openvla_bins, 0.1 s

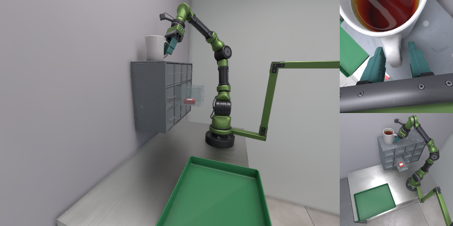R -14 -307 759, -39 92 1, -54 -24 81, 42. Camera 440, 0 -96 -29

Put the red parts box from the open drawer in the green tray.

138 126 131 130 127 126 184
